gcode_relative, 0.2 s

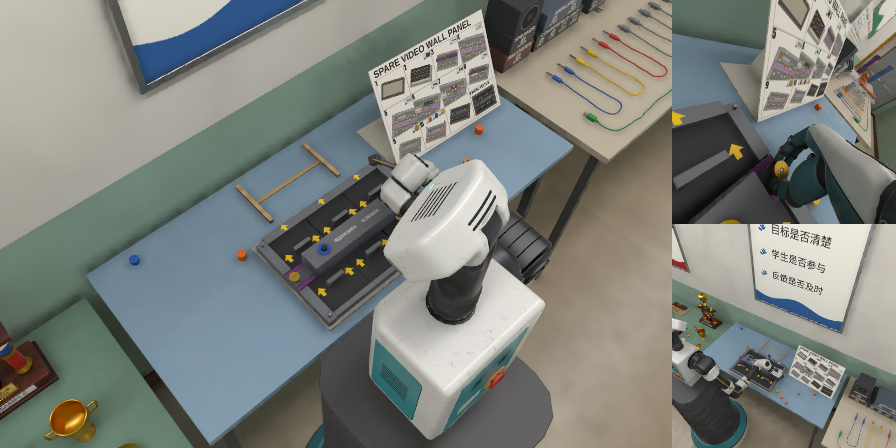R 434 -454 54, 0 0 -100, 41 -91 0, 21, tips 15 27 125, 24 63 126, 6 64 125, -10 40 66, -21 39 59. Base. Camera -202 369 1367, 43 -37 -82, -66 -75 -1

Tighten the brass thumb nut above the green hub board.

G91 G1 X0.7 Y0.2 Z-0.6 A0.0 B0.0 C-1.0 S4.5
M100 (thumb) 1.0 17.1 -4.7
M100 (index) -0.6 -2.6 -2.4
M100 (middle) 0.1 -4.2 -2.5
M100 (ring) 0.8 0.4 -1.8
M100 (little) -0.2 -0.1 -2.0
